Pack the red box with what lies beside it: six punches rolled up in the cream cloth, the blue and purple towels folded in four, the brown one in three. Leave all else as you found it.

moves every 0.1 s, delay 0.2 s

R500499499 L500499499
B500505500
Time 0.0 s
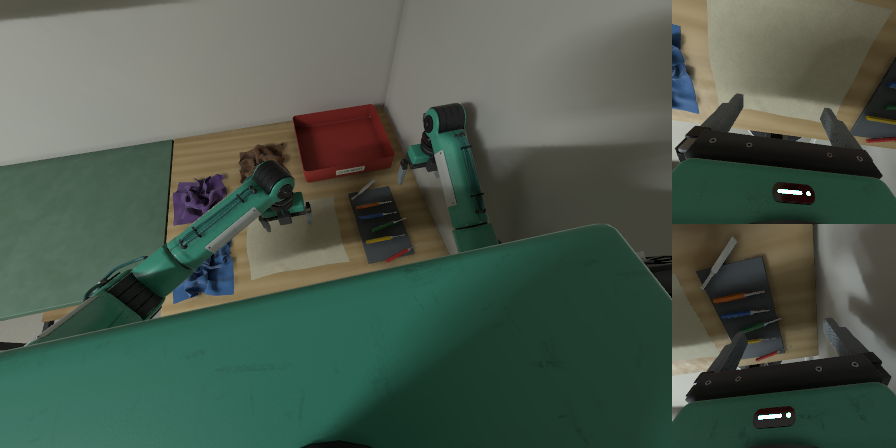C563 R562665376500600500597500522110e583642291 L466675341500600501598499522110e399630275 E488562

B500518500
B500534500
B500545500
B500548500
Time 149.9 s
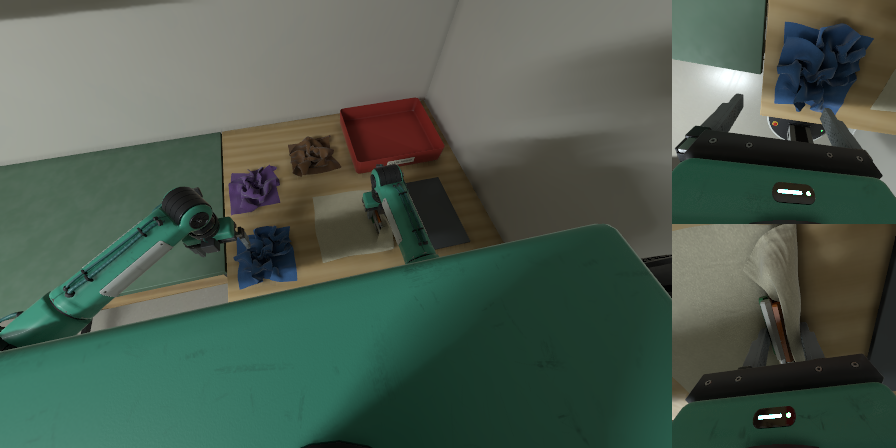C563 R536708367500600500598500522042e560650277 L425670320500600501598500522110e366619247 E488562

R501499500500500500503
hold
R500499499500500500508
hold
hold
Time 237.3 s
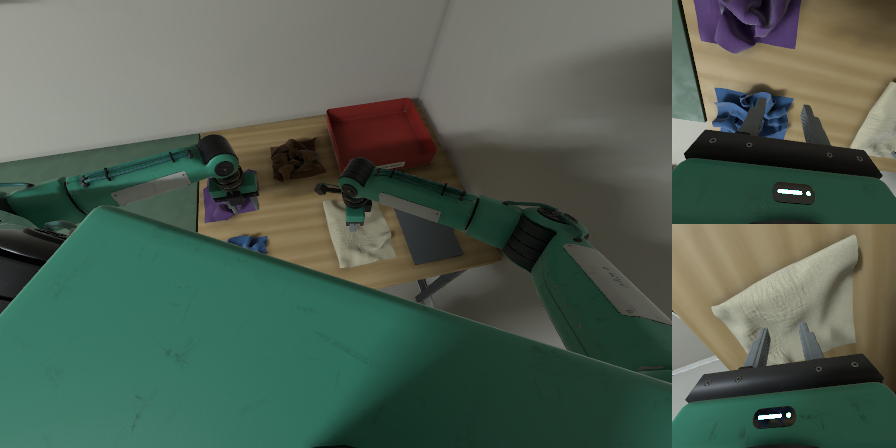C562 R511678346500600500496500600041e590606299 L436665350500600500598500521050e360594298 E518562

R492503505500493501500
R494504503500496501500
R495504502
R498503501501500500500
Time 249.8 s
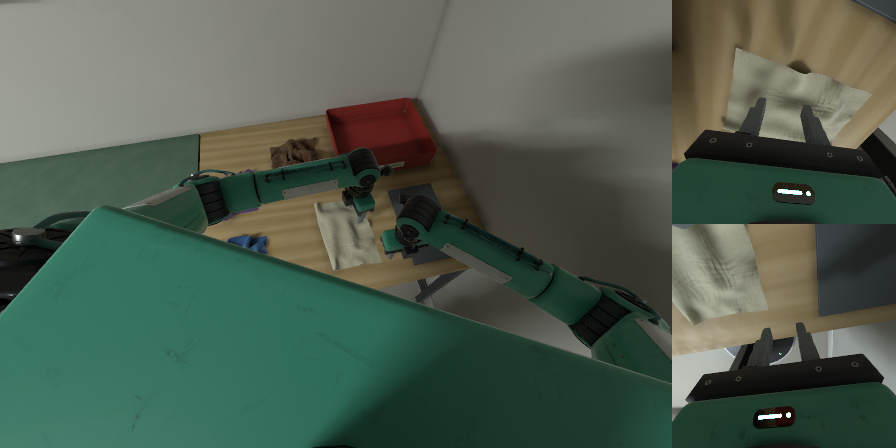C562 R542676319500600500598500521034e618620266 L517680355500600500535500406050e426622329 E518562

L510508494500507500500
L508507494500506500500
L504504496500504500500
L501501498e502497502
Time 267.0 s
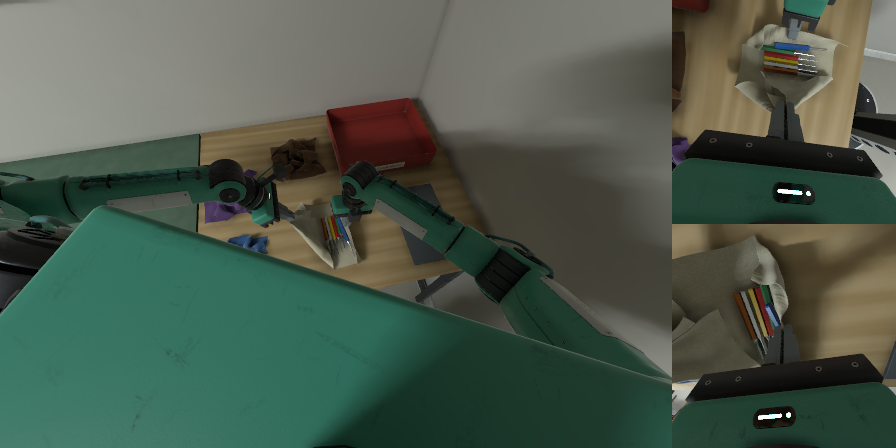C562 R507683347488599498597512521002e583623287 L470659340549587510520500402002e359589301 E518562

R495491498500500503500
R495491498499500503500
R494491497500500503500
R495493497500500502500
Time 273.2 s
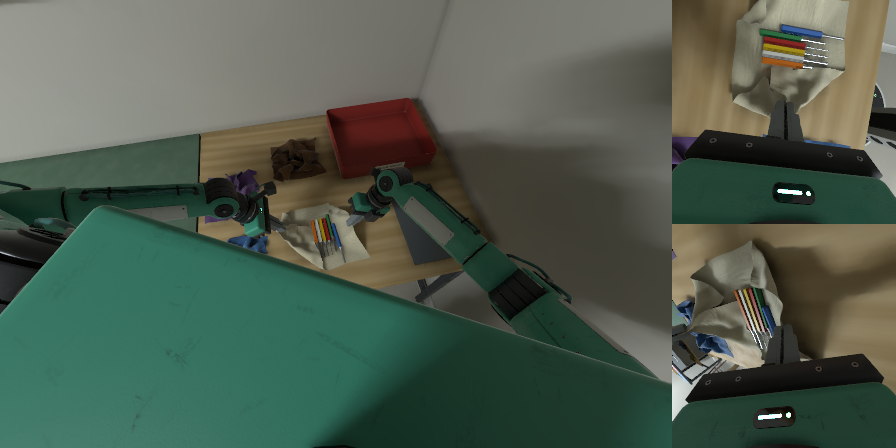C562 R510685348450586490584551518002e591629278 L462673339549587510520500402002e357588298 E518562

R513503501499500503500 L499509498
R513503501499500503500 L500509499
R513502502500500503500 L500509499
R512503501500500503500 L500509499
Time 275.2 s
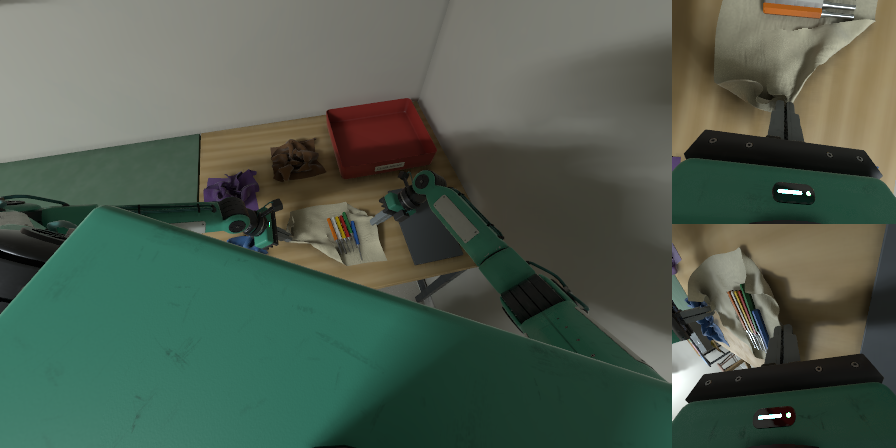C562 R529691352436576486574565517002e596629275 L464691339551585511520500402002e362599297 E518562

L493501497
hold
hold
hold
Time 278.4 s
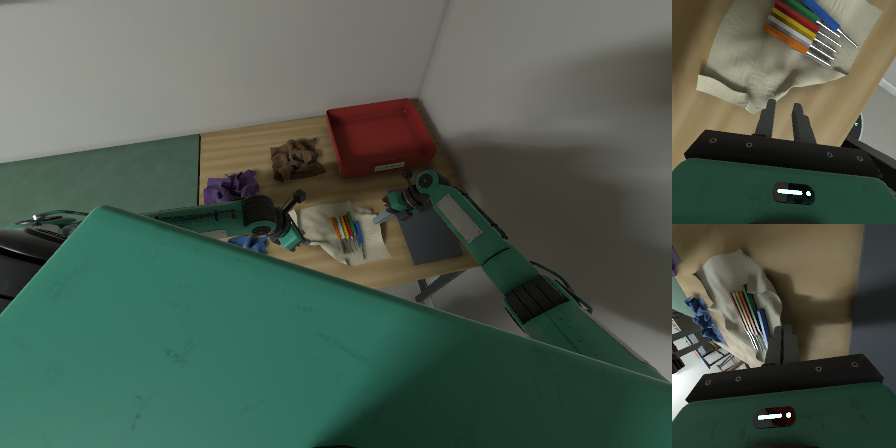C562 R531691353437576487575564517002e597629274 L479678332536592516556492418024e370611296 E518562

L523497490495483504500
L523498490495482504496
L523500490495482504500
L524501490494482504496
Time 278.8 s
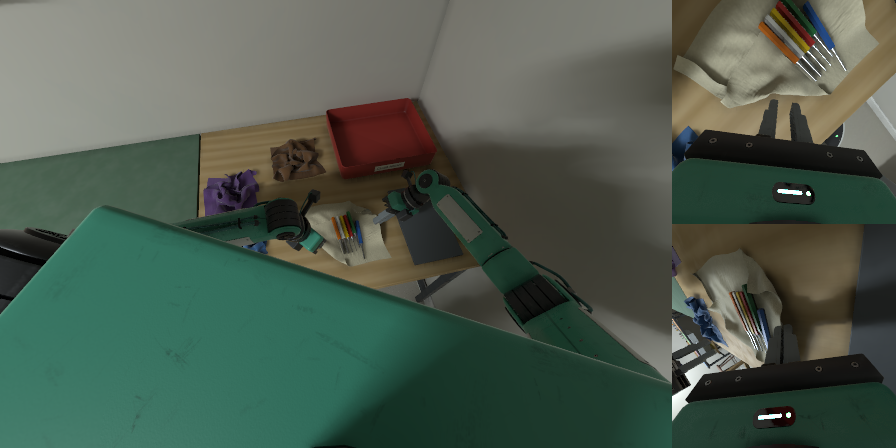C562 R531691353437576487575564517002e597629275 L488676329527595517576490435014e381623296 E518562

L524501490494483504500
L523501491495483504500
L522503491495483504500
L521504492495483503490
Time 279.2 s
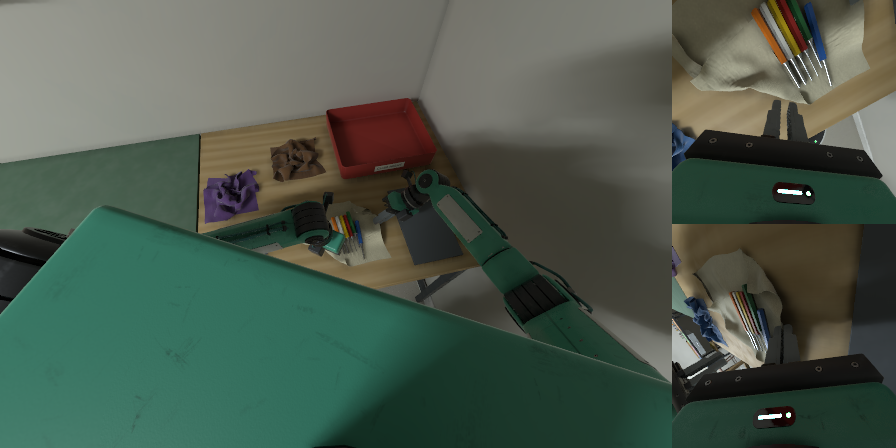C562 R531691353437576487575564517002e597629275 L498677325518597514590490458010e397635294 E518562

L520504492495483503500
L520505492496484504500
L519505493496485504500
L518506494496485503500
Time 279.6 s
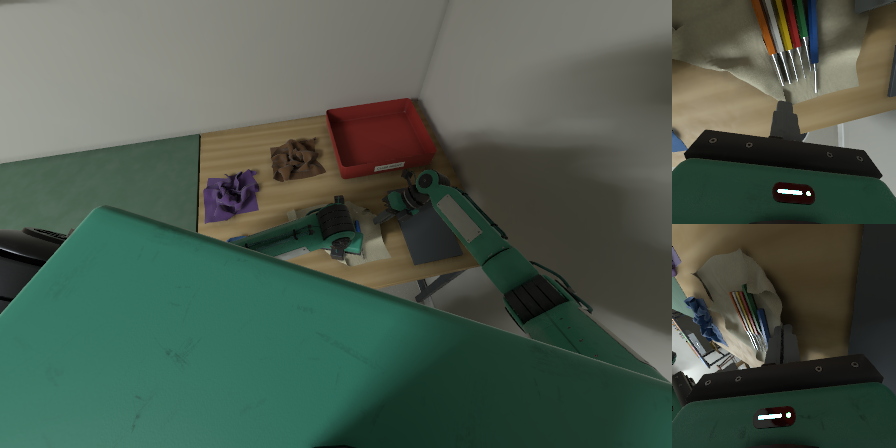C562 R531691353437576487575564517002e597629275 L507679322509599510598492483000e412642292 E518562

L517506494496486502500
L516506494496487503500e525506496
L514506494496488503500e523505497
L513506495497489502500e521504496
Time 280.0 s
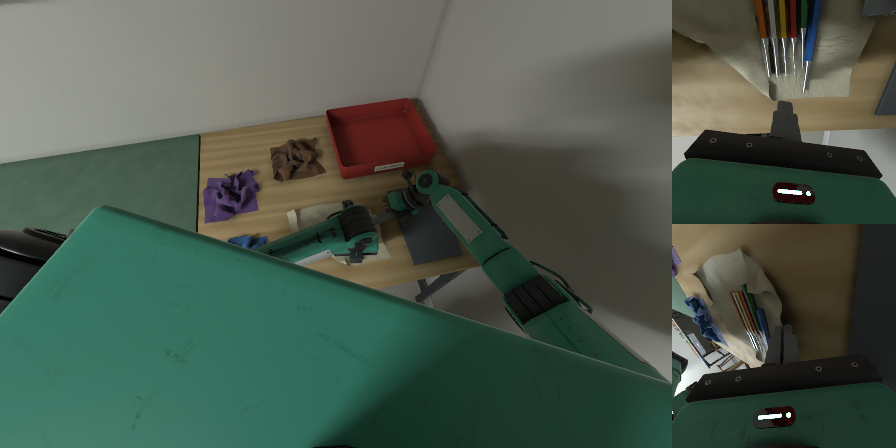C562 R531691353437576487575565517002e596629275 L514682320503600505600496505000e425647288 E518562

L512506495498492501500
L511506496499495501500
L508505497
L507504498500499500500
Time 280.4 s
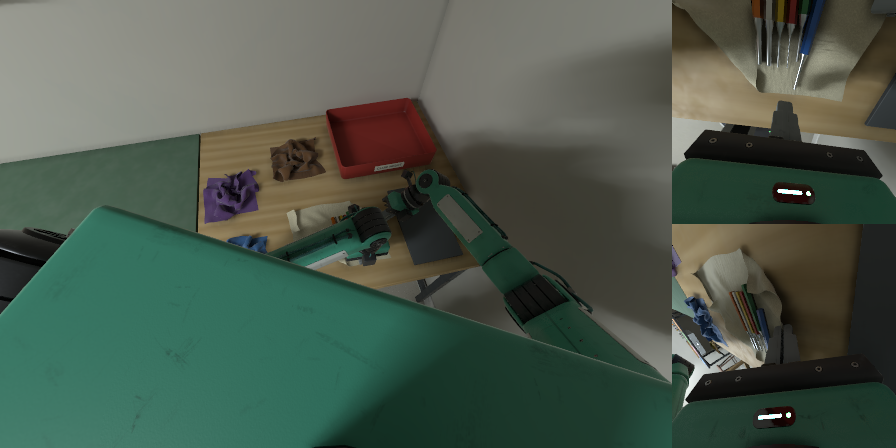C562 R531691353437576487575565517002e596629274 L520685318500600501598500519000e433649286 E518562

L504502498
R500499499
L500500499
hold
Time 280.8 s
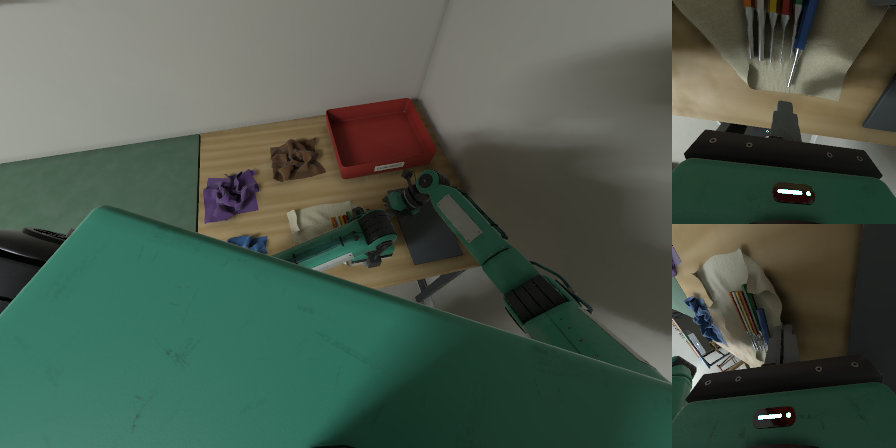C562 R531691353437576487575565517002e596629274 L522686317499600500598501521000e437649286 E518562

hold
L500501500
L500503501
L500505502
L500505502
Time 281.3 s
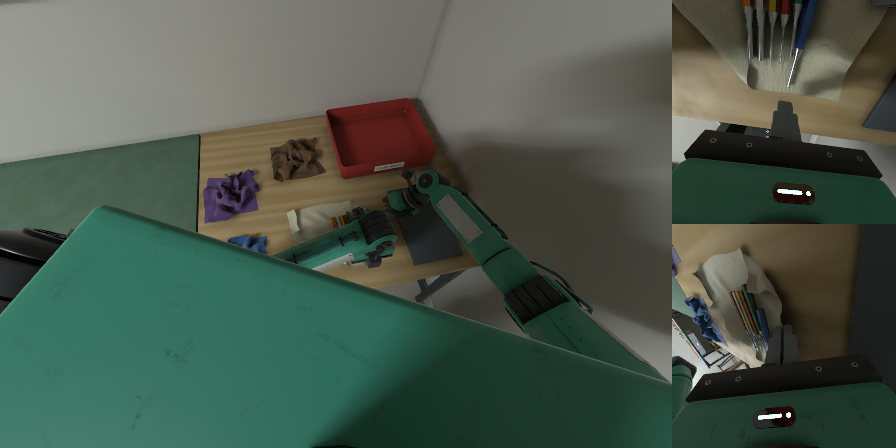C562 R531691353437576487575565517002e596629274 L523687317499600500598500521000e437649285 E518562

L500505501
L500505500
L499505500
L499504500
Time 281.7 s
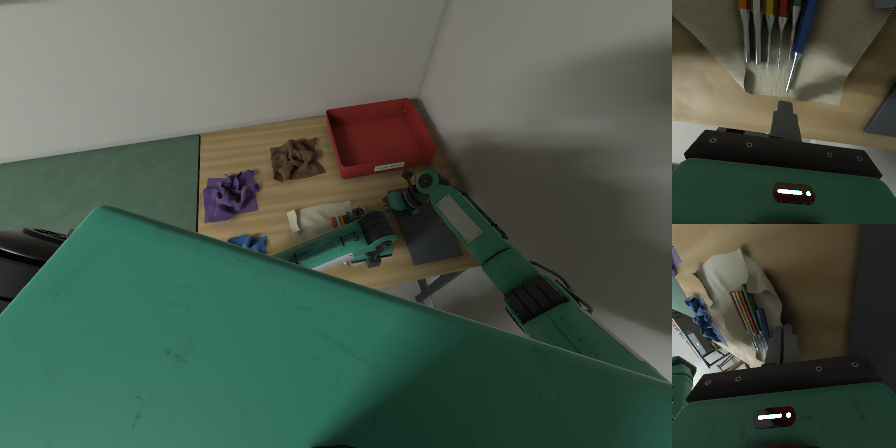C562 R531691353437576487575565517002e596629274 L523689318499600500598500521000e437649286 E518562

L499505501
L500505500
L500505500
L500505499
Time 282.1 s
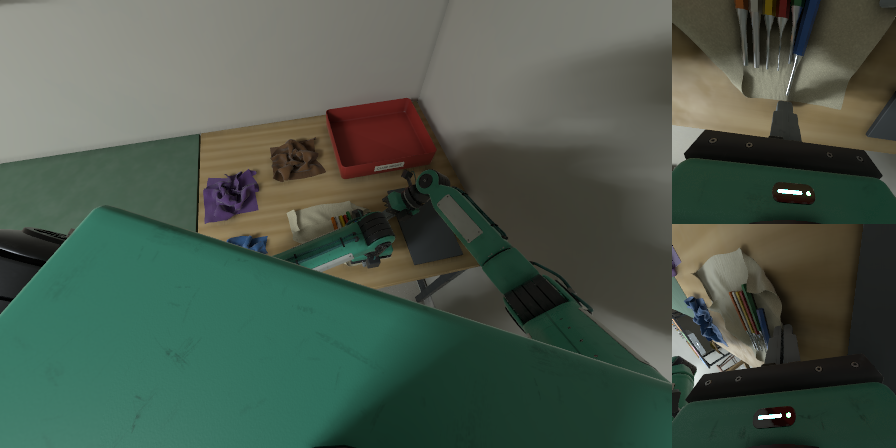C562 R531691353437576487575565517002e596629274 L523692319500600500598500521000e436649285 E518562

L499504499
L499504499
L500499499
hold
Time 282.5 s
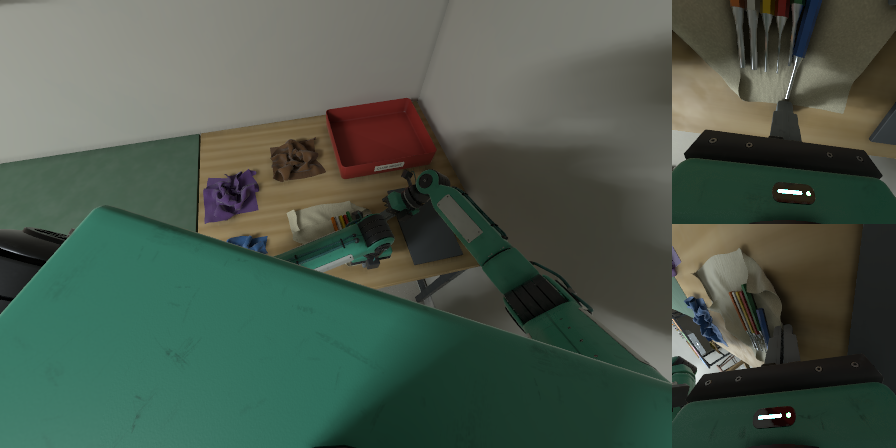C562 R531691353437576487575565517002e596629274 L523694319500600500598500521000e436649285 E518562

hold
hold
hold
hold
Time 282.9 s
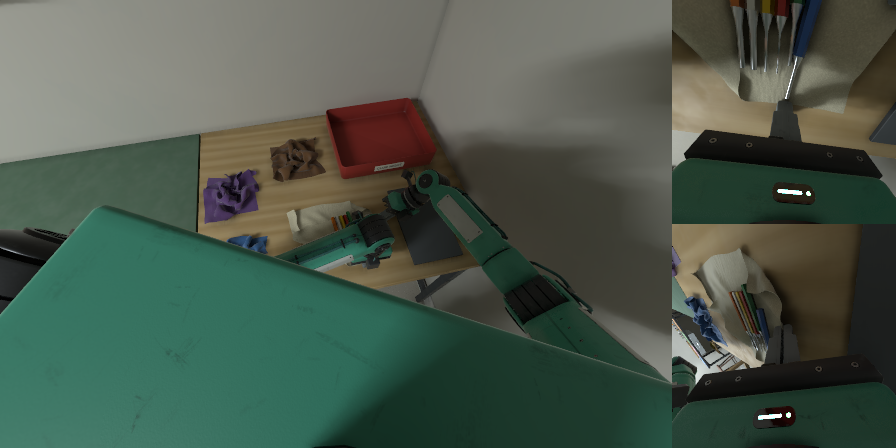C562 R531691353437576487575565517002e596629274 L523694319500600500598500521000e436649285 E518562

L499497499
L499496500
L499496503
L498498506
L498499508
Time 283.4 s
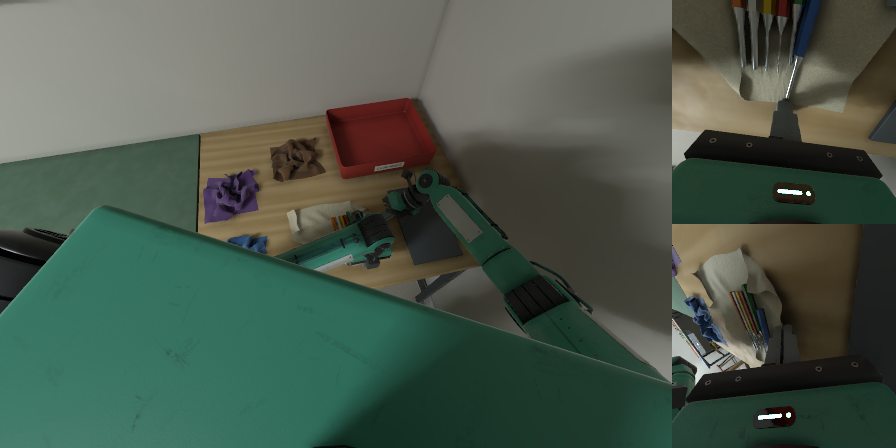C562 R531691353437576487575565517002e596629274 L523693319499600500598500521000e436649285 E518562

L498499508
L498499509
L498500508
L498500508
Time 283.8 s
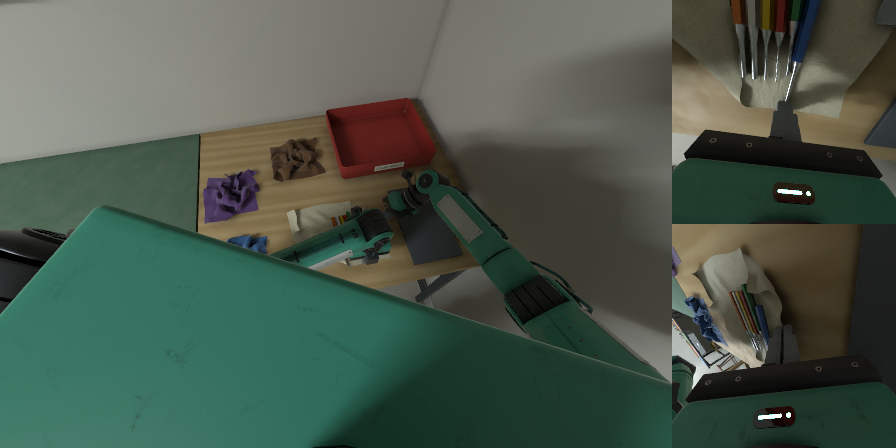C562 R531691353437576487575565517002e596629274 L522692322500600500598500521000e436649287 E518562

L498499507
L499499507
L499499506
hold
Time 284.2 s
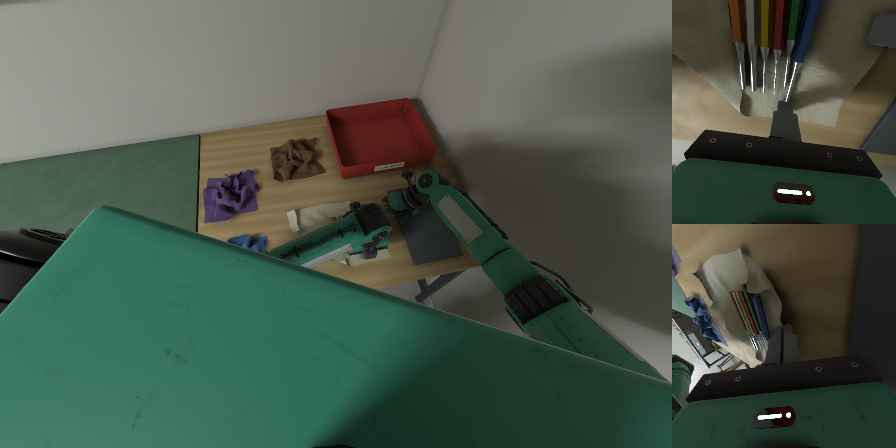C562 R531691353437576487575565517002e596629274 L521693326499600500598500521000e436648288 E518562

hold
hold
L499493500
L497486503500500500523
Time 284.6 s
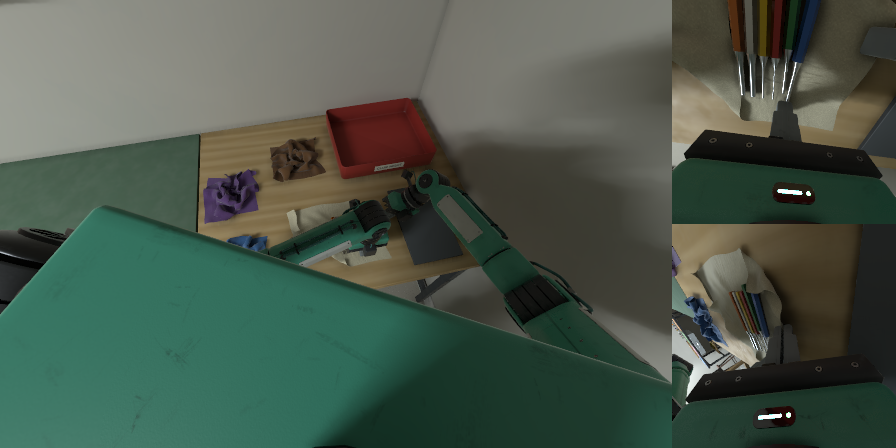C562 R531691353437576487575565517002e596629274 L521693328499600500598500521000e437648289 E518562

L494482509
L491483514499500500540
L488485520499500500535
L486489525500500499540
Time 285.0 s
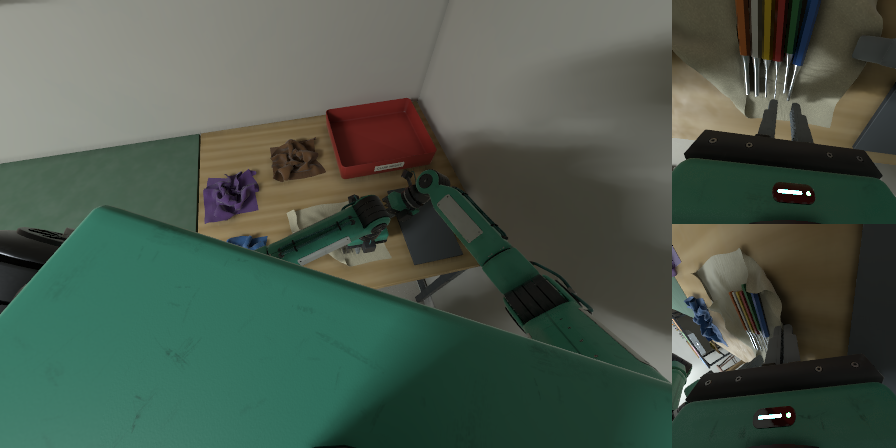C562 R531691353437576487575565517002e596629274 L520688330500600500598500521023e436647291 E518562

L484494526500500500536
L484498526500500500521
L485502525
L486507522
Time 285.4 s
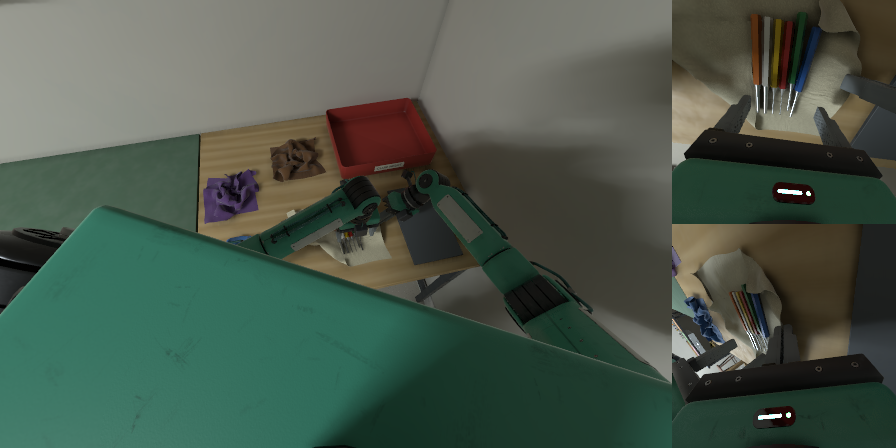C562 R531691353437576487575565517002e596629274 L514684339500600500598500521094e433645296 E518562

L490509516e494495509
L494510511
L497506505
L499502500
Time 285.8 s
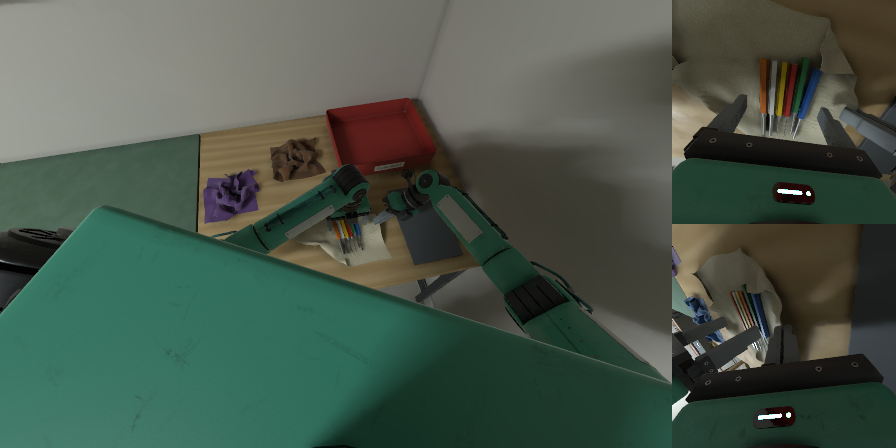C562 R531691353437576487575564517002e597629274 L509686349500600499598500521100e430643300 E518562

hold
hold
hold
L501501499
L502504499
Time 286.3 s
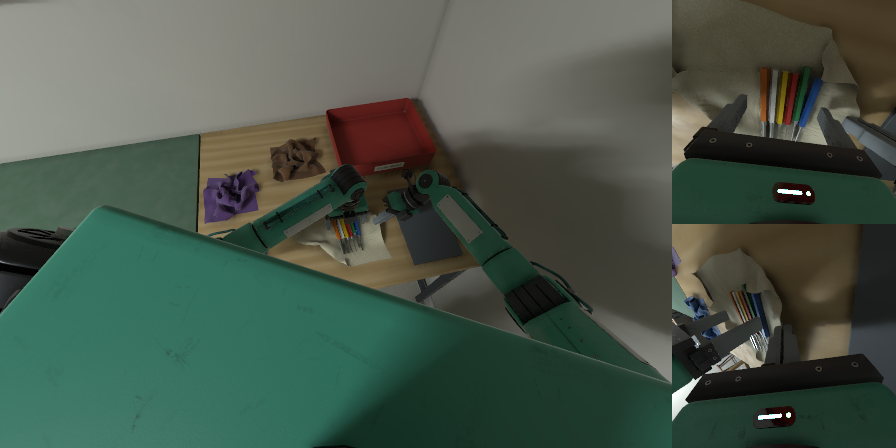C562 R531691353437576487575565517002e597629274 L508688350500600500598500521100e429643300 E518562

L502505500
L501505500
L500504499
L500505499
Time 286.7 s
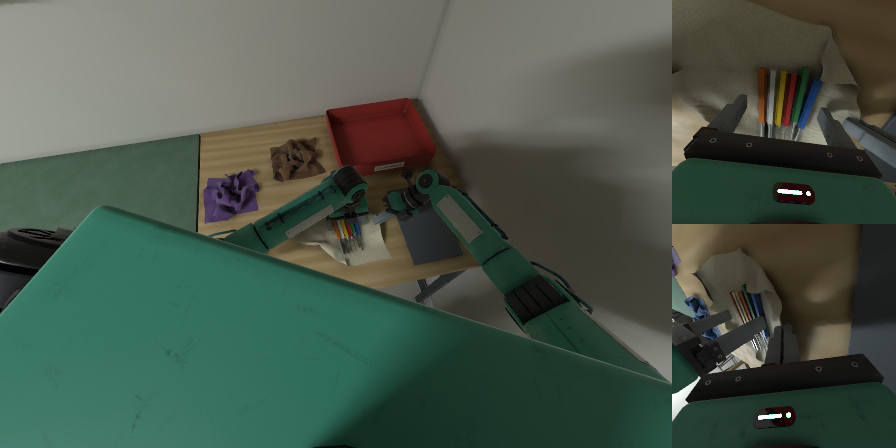C562 R531691353437576487575565517002e597629274 L508690350500600500598500521100e430643300 E518562

L500505499
R500499499 L500504499
L500504499
L500504499
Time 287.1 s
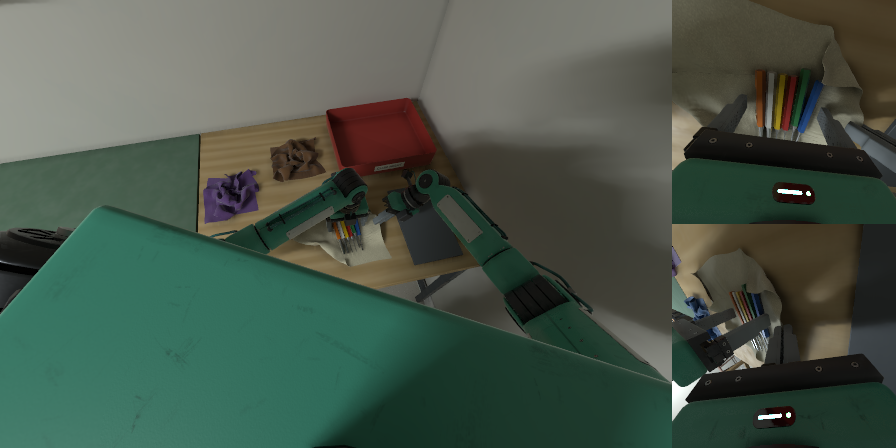C562 R531691353437576487575565517002e597629274 L509692350500600500598500521100e430643300 E518562

L500504499
L499504499
R500499499 L500499499
hold
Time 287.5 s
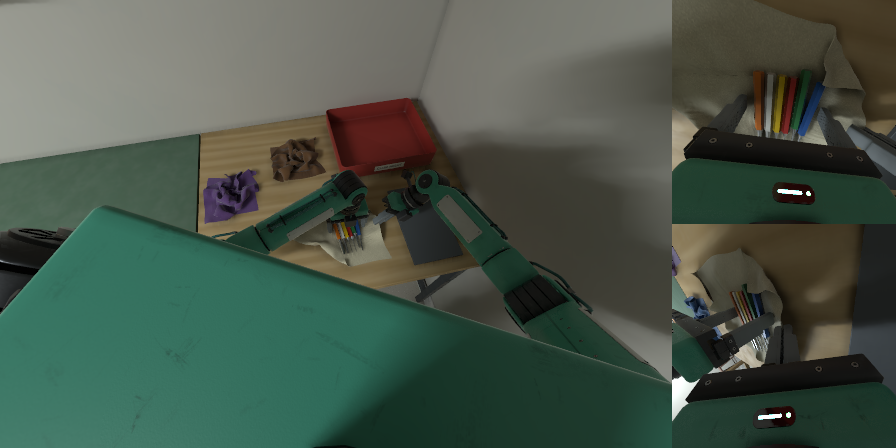C562 R531691353437576487575565517002e596629274 L509694351500600500598500521100e431644299 E518562

hold
hold
hold
hold
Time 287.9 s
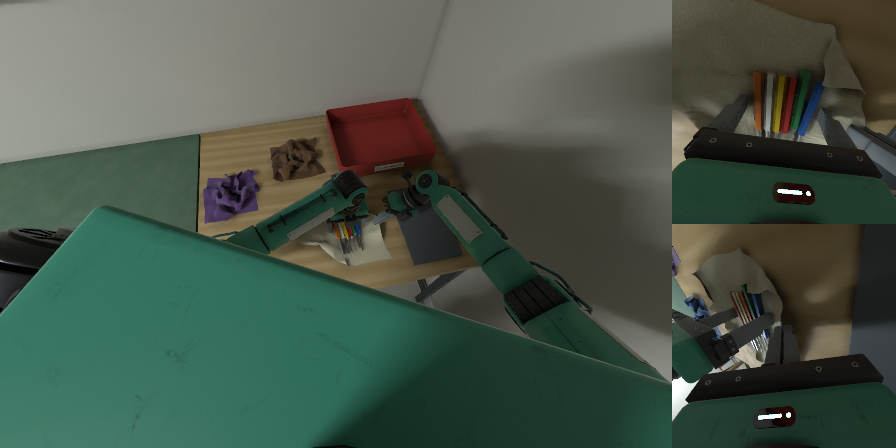C562 R531691353437576487575565517002e596629274 L509694350500600500598500521100e431644299 E518562

L499499499
L499498499500500500497
L499498499500500500509
L500499500500500500497
L500499500
L500499499500500500497
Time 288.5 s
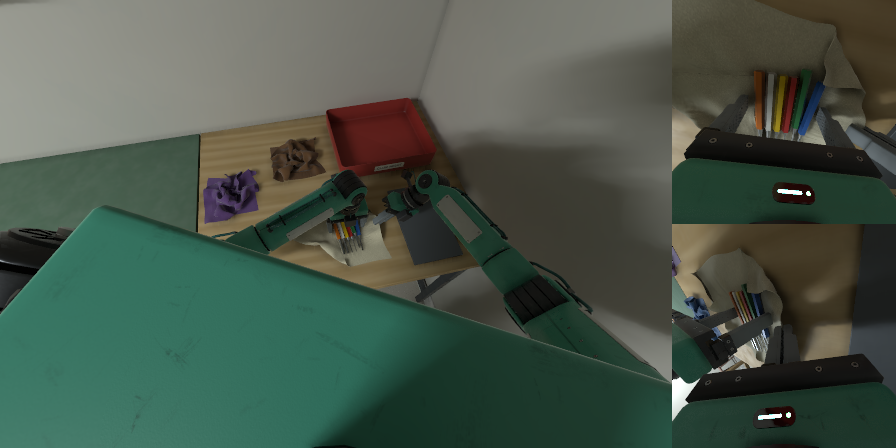C562 R531691353437576487575564517002e596629274 L509693350500600500598500521098e430644299 E518562

hold
L500499499500500500497
hold
L500499499500500500497
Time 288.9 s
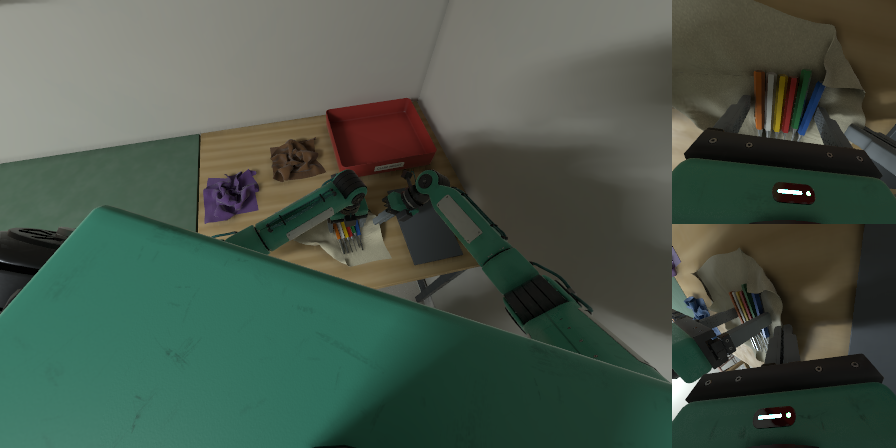C562 R531691353437576487575564517002e596629274 L509693350500600499598500521091e430644299 E518562

hold
L500499499500500500497
hold
L499499500500500500497
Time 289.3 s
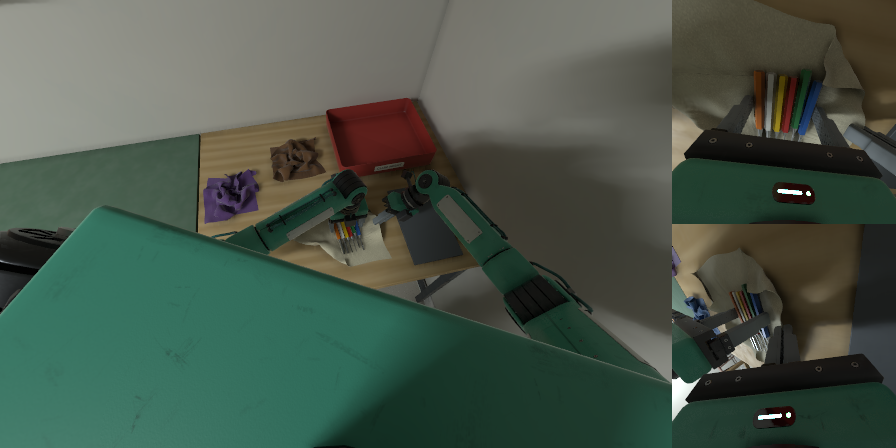C562 R531691353437576487575564517002e596629274 L509693350500600499598500521085e431644299 E518562

hold
L500499499501500500497
hold
L500500499500500500497
